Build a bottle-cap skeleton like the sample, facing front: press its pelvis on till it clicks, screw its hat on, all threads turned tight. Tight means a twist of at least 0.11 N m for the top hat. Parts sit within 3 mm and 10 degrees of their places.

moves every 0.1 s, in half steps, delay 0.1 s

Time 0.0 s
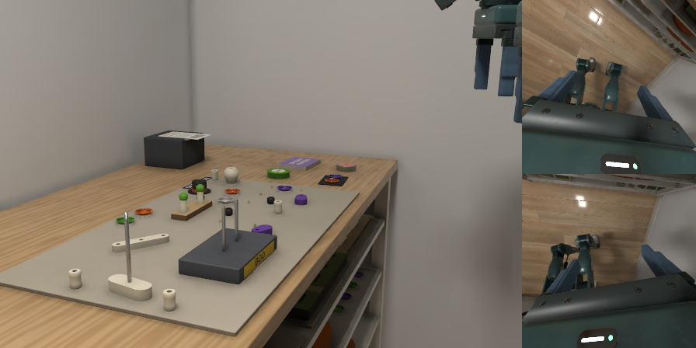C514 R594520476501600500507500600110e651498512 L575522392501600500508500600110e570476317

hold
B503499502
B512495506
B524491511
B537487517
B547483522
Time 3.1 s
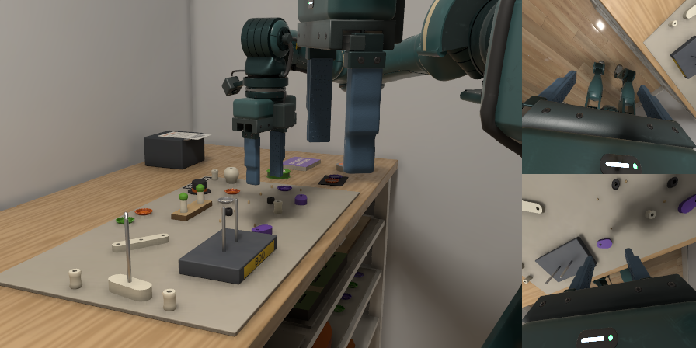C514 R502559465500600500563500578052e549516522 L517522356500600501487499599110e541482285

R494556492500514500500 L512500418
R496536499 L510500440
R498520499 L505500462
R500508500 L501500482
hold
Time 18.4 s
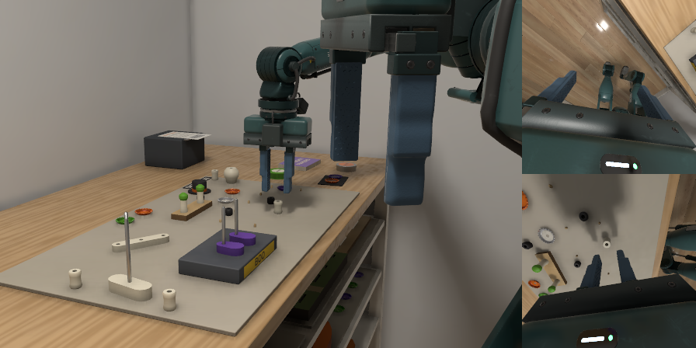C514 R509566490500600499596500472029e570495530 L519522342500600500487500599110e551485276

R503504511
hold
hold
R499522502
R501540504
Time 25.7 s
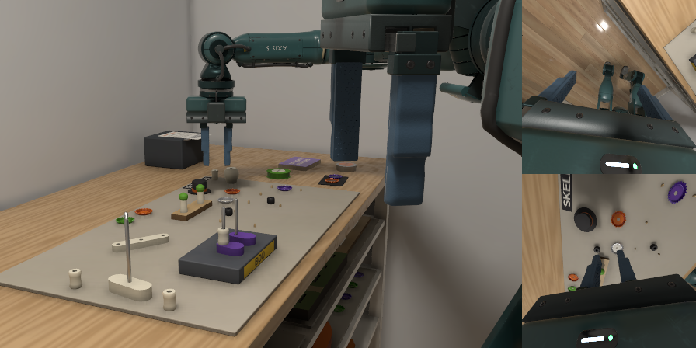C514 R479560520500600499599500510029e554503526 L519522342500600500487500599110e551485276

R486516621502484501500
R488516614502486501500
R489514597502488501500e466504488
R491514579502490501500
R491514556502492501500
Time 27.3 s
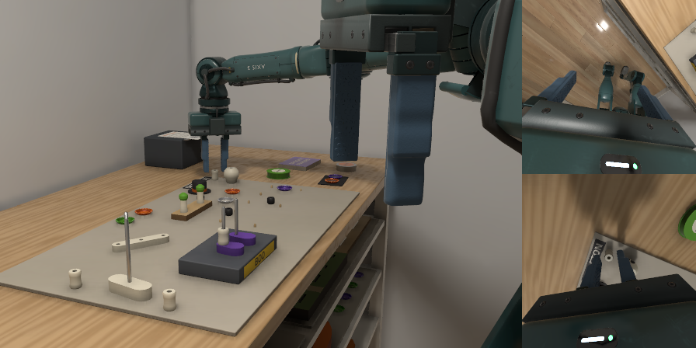C514 R475573553500600500597500525029e542508521 L519522342500600500487500599110e551485276

hold
hold
R500500500500500500481
hold
hold
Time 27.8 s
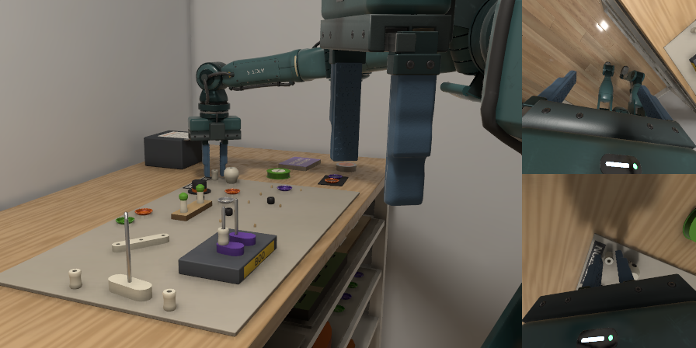C514 R475575553500600500597500525020e542508520 L519522342500600500487500599110e551485276

hold
R500496500
R500474500500500500494
R499450496500500500504
R504438472
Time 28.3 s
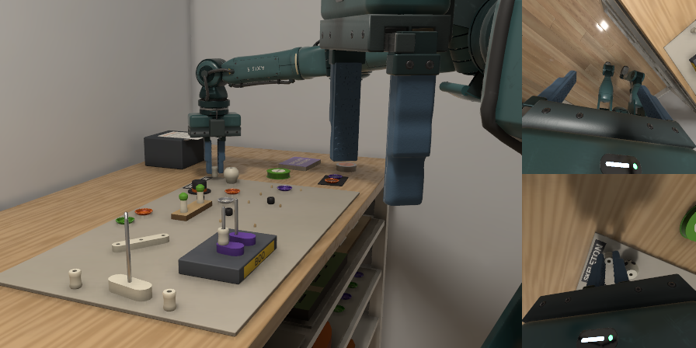C514 R475571553500600500597500525015e542508521 L519522342500600500487500599110e551485276

R509440442
R515456408500500500500
R517472382
R521484370
R521486368
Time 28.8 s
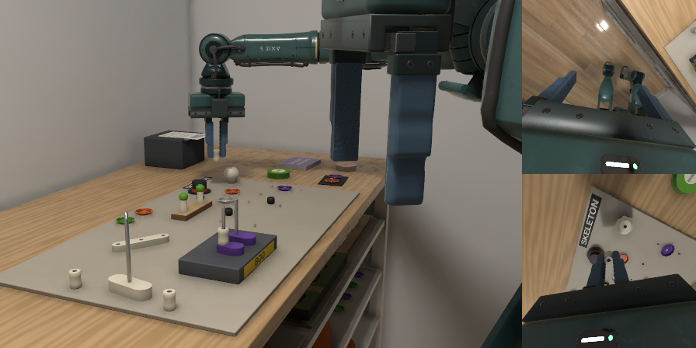C514 R478559532500600501597500525015e552502526 L519522342500600500487500599110e551485276

R521484368
R520484366
R519484368
R519486368
R519484368
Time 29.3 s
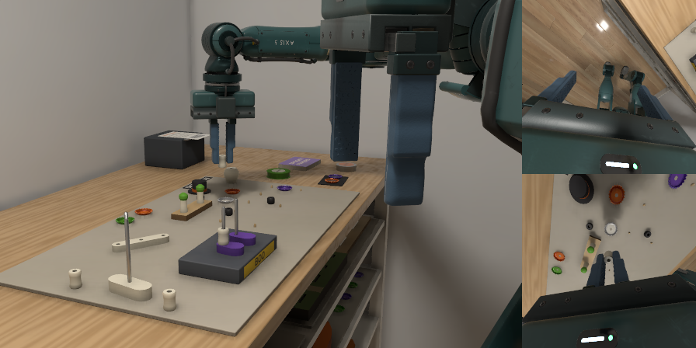C514 R484555495500600501597500524015e553502526 L519522342500600500487500599110e551485276

R519484368e451508481
R519484368e441506474
R519484370
R519486376
R518486386
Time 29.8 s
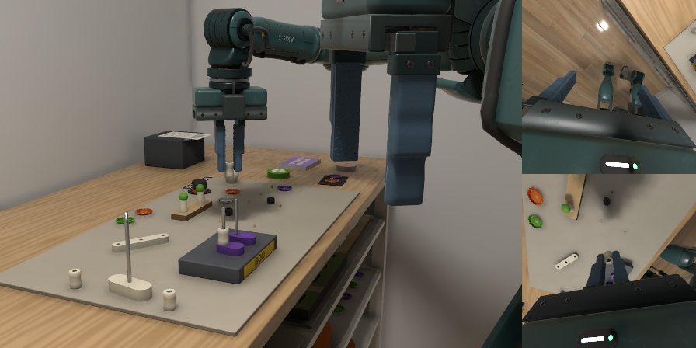C514 R489551464500600501597500524015e541504521 L519522342500600500487500599110e551485276

R516488405
R513490422
R509494444
R505496464
R502498480
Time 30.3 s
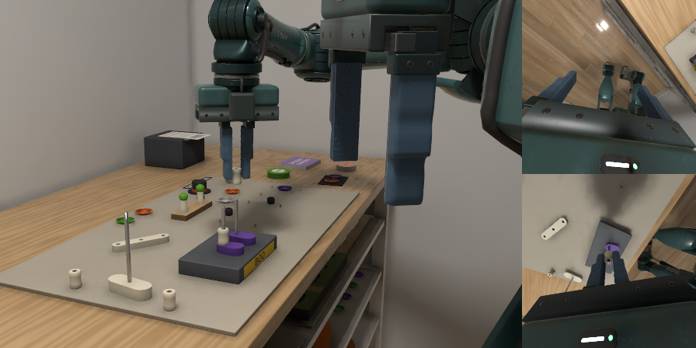C514 R492548443500600500597500524015e527507510 L519522342500600500487500599110e551485276

R502498488
hold
hold
hold
R499514496
R497528491
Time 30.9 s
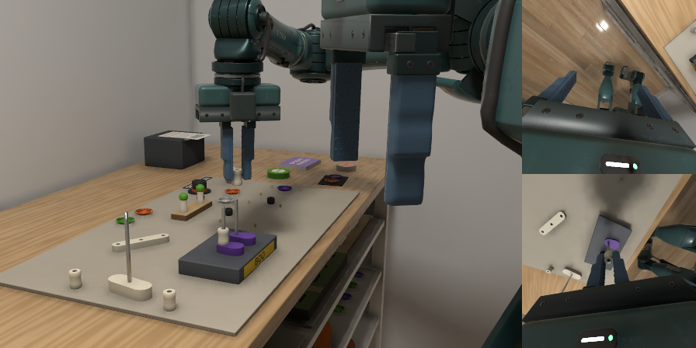C514 R492548441500600500597500524015e525507508 L519522342500600500487500599110e551485276

R498530493
R499524498
R500526500
R500534500
R500546500
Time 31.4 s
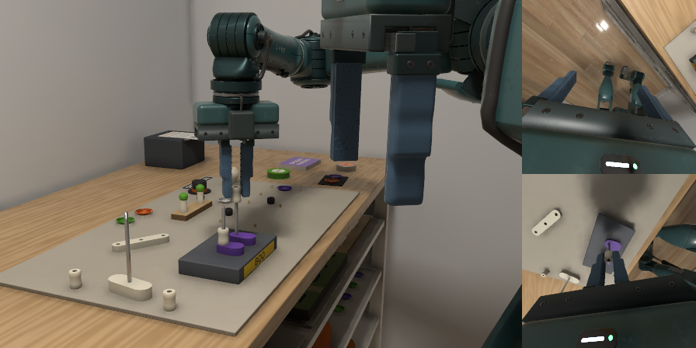C514 R492555440500600500597500524015e524510507 L519522342500600500487500599110e551485276

R500552500
R500544500
R500530500
R500516500
hold
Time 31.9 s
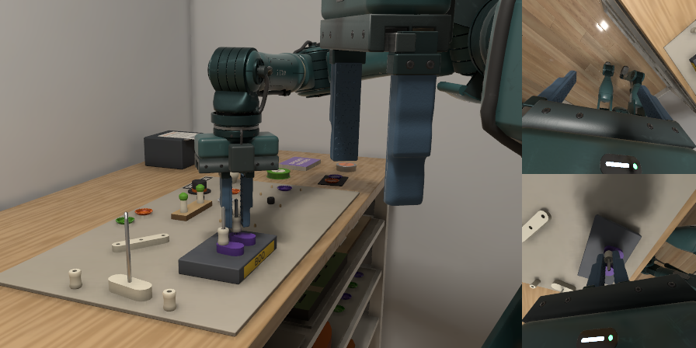C514 R492566440500600500597500524015e526514508 L519522342500600500487500599110e551485276

hold
R500500500500500500510
R500500500500500500507
hold
hold
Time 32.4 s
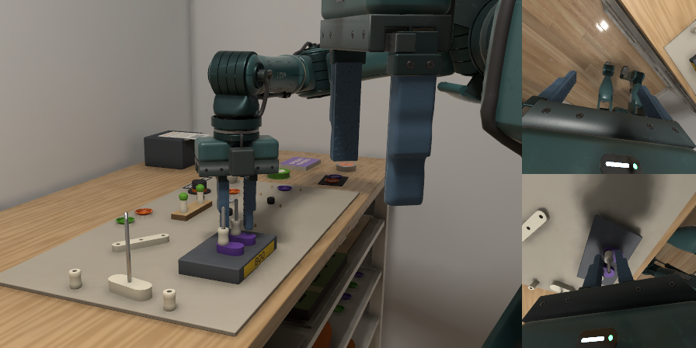C514 R492566440500600500597500525022e526514508 L519522342500600500487500599110e551485276

R500496500
R500474500
R500446500500500500523
R500428508e498468506
R499428525e508466515
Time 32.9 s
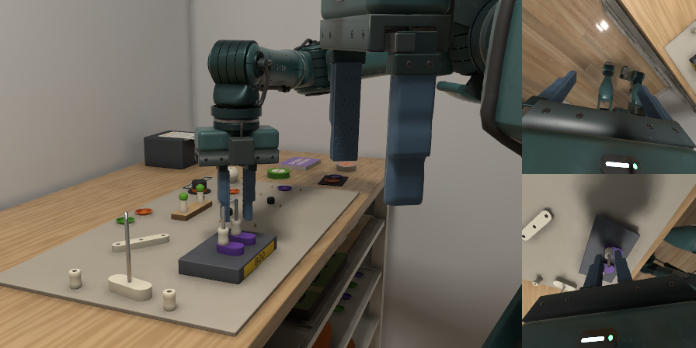C514 R492561440500600500597500525022e525512508 L519522342500600500487500599110e551485276

R495458565e538474539
R493496605e570484559
R493520627e584484561
R491528631
R492530629
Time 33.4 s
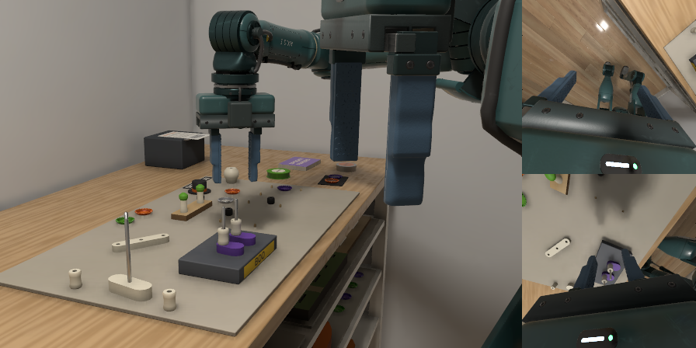C514 R491553459500600500597500524045e537506518 L519522342500600500487500599110e551485276

R491530631
R491528631
R490528631
R490528629
R491528625
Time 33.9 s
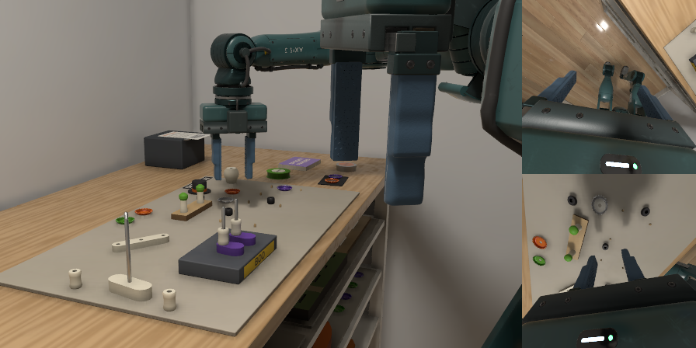C514 R488562497500600500597500524045e558501528 L519522342500600500487500599110e551485276

R493524611
R494520594
R494516574
R496512553
R496508532
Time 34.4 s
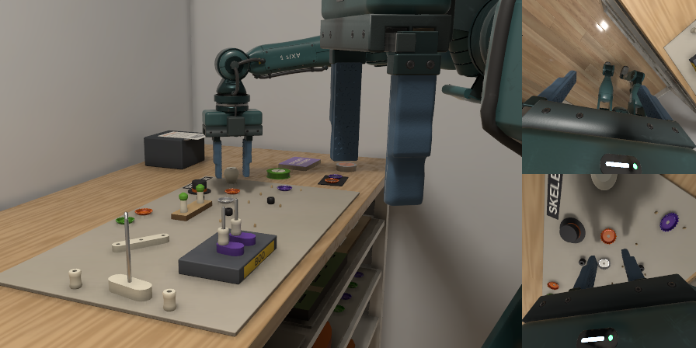C514 R486567522500600499597500525045e561501528 L519522342500600500487500599110e551485276

R499504518
hold
hold
hold
R500500500
R500504500
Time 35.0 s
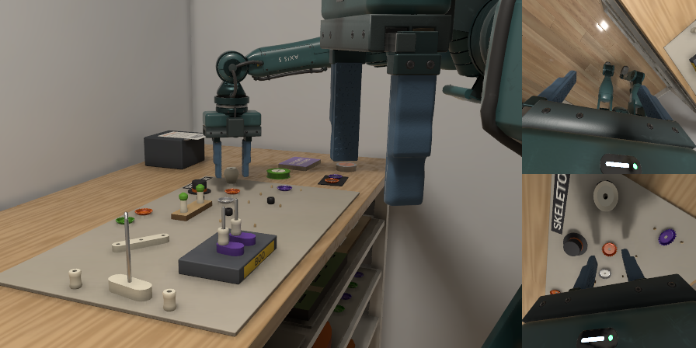C514 R486568525500600500597500525045e560501528 L519522342500600500487500599110e551485276

R500522500
R502540501
R500540500
R500530500
R500516500
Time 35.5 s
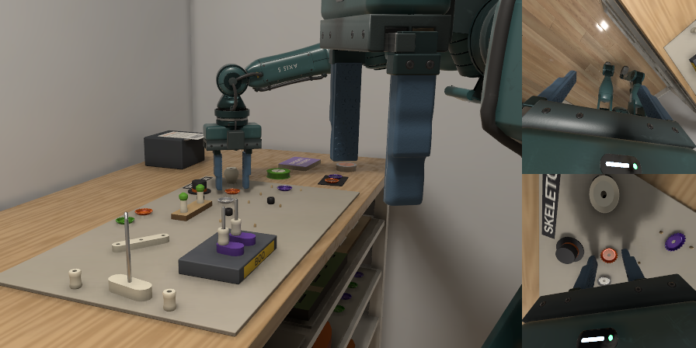C514 R486576525500600500597500525045e559502528 L519522342500600500487500599110e551485276

hold
hold
hold
R500500500500500500481
hold
hold
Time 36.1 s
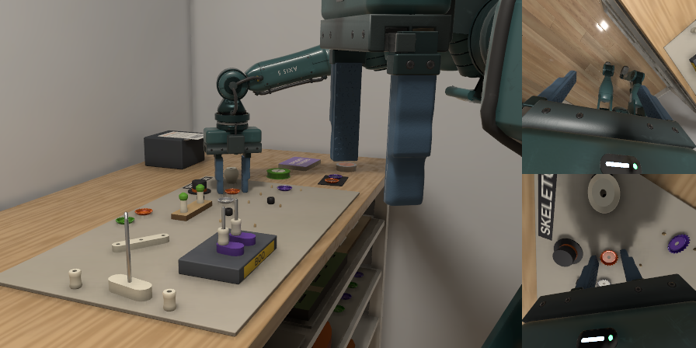C514 R486577526500600500597500525031e559502528 L519522342500600500487500599110e551485276

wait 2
R501498498500500500493
R500486494500500500504
R499464483
R499452454
R501454415
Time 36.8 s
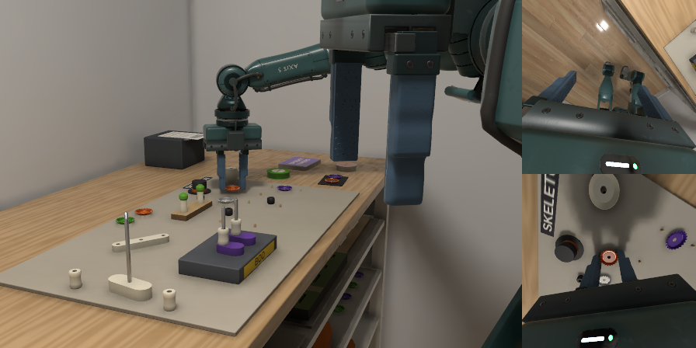C514 R486573524500600500597500525030e560501528 L519522342500600500487500599110e551485276

R501462387
R500466375
R501466373
R502466371e450508485
R502466371
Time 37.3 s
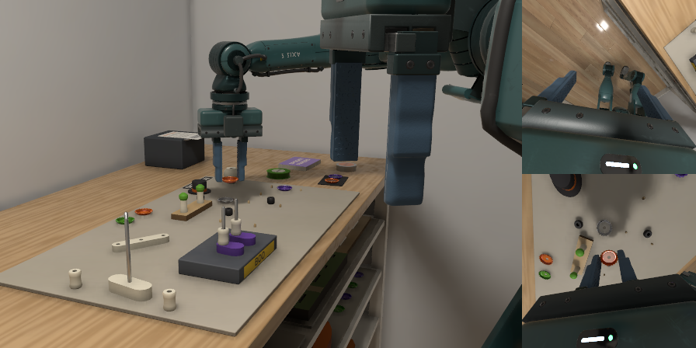C514 R487563496500600500597500524030e555503527 L519522342500600500487500599110e551485276

R501466373
R503468373
R501466373
R500470375
R501478381
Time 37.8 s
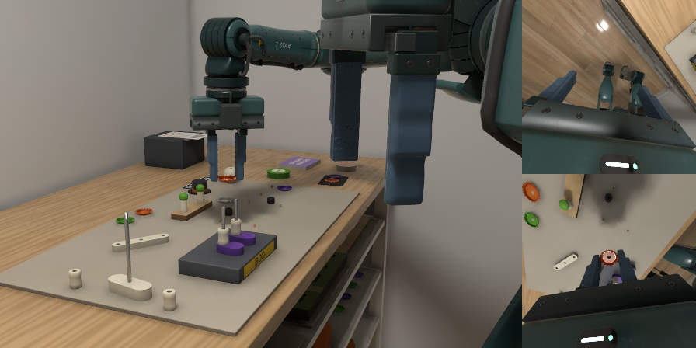C514 R487554463500600500597500524030e537506518 L519522342500600500487500599110e551485276

R501488394
R501494413
R501498434
R501500454
R500500473
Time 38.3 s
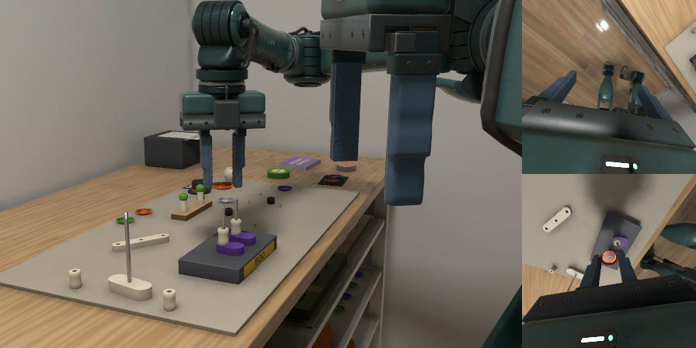C514 R488550437500600500597500524030e521509504 L519522342500600500487500599110e551485276

R498500485
hold
R501500498
hold
hold
hold
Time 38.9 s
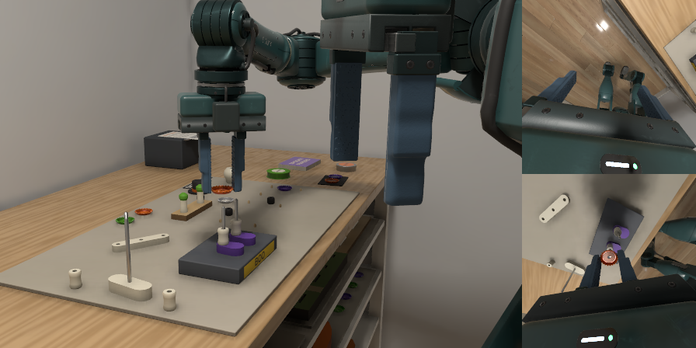C514 R488550433500600500597500525030e518509501 L519522342500600500487500599110e551485276

R503510490
R503520482
R502522486e495500494
R501518496
R500516500
R502520501
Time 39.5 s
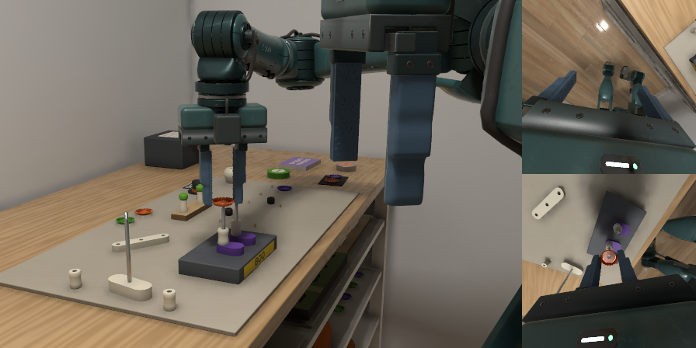C514 R488554431500600500597500524030e517510499 L519522342500600500487500599110e551485276

R500528500
R500534500
R500530500
R500520500
R500510500
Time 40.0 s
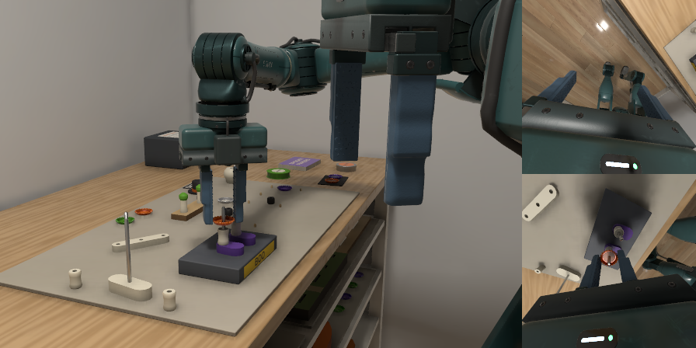C514 R488562431500600500597500524030e518513500 L519522342500600500487500599110e551485276

hold
hold
R500500500500500500510
R500500500500500500507
hold
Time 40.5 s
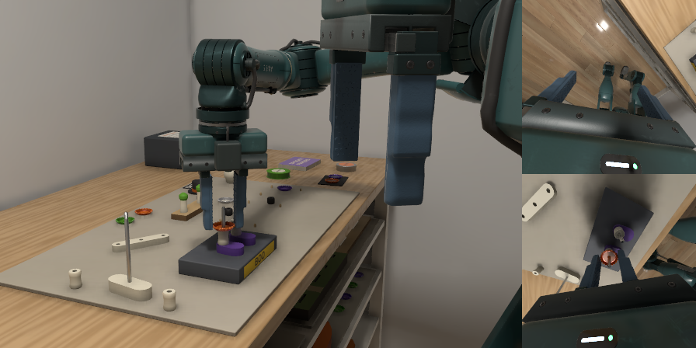C514 R488562431500600500597500525036e518513500 L519522342500600500487500599110e551485276

hold
R500496500
R500476500
R497452503500500500507
R485442523
R469448547
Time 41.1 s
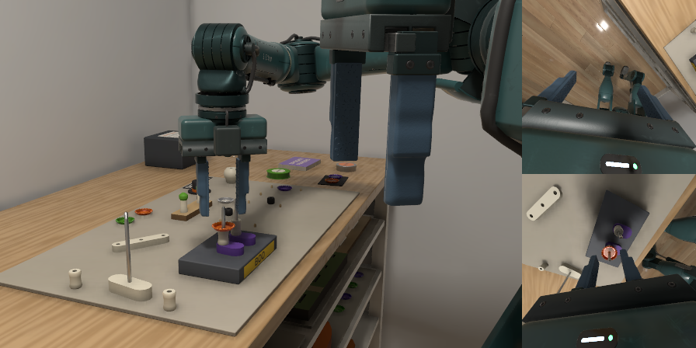C514 R487554433500600500597500525044e518510500 L519522342500600500487500599110e551485276

R450474577
R435500595
R430518606
R430526606
R431528604
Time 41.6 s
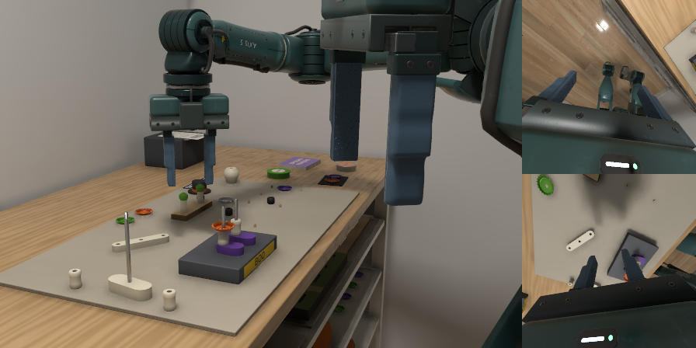C514 R473553454500600500597500524044e524508507 L519522342500600500487500599110e551485276

R431528604
R431530602
R435532597
R443534583
R454536568
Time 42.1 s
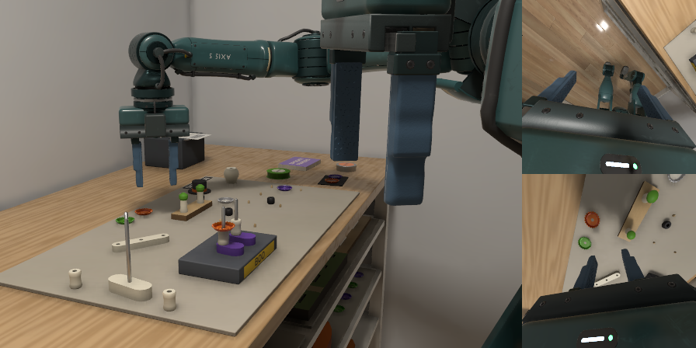C514 R455561480501600500597500524044e525509508 L519522342500600500487500599110e551485276

R466534548
R476528532
R484518518
R491510510
hold
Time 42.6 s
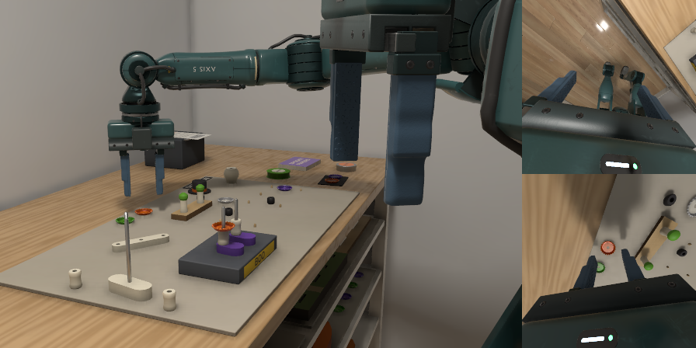C514 R448568490500600500597500525044e522511505 L519522342500600500487500599110e551485276

R499502502
hold
hold
R500522500
R500542500
R500544500
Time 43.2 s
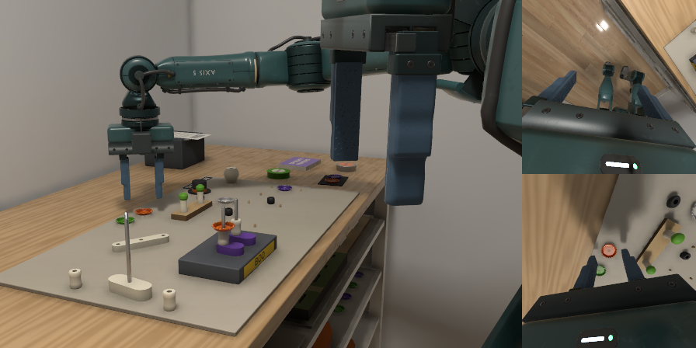C514 R448573490500600500597500524044e522512504 L519522342500600500487500599110e551485276

R498528499
R500514500
hold
hold
R500500500
R500500500500502500482
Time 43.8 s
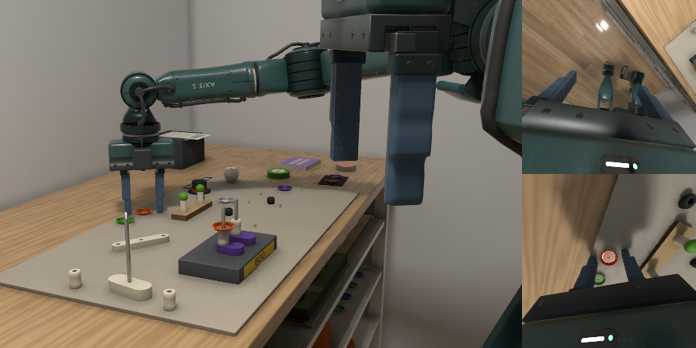C514 R448577491500600500597500525044e522514504 L519522342500600500487500599110e551485276

hold
R500500500500500500500
hold
R498500499500500500493
hold
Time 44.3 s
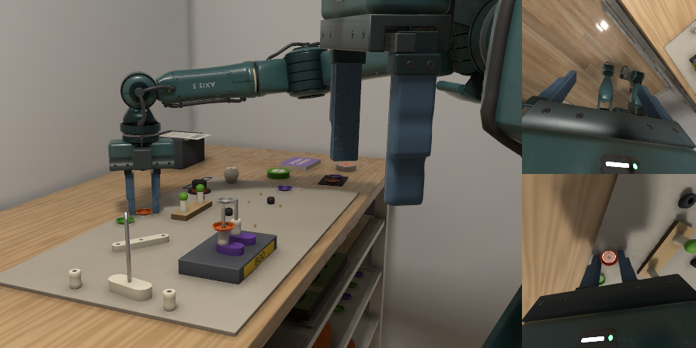C514 R448577491500600500597500524030e522514504 L519522342500600500487500599110e551485276

R501496498
R506474494
R513448485
R534428462
R557424438
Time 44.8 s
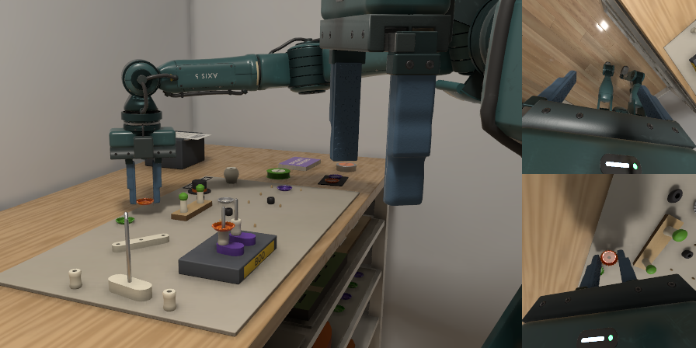C514 R450569488500600500597500524030e523512505 L519522342500600500487500599110e551485276

R575438418
R585456407
R590468402
R590470402
R587472405e498492499
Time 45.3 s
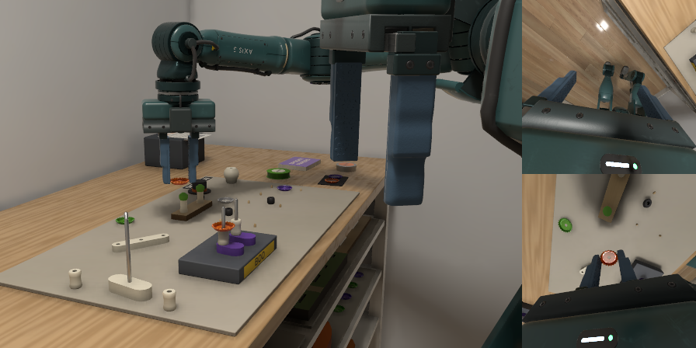C514 R473555463499600501597501524030e530508512 L519522342500600500487500599110e551485276

R580474409e490492493
R569482423e486496490
R557490438
R541494456
R526496468
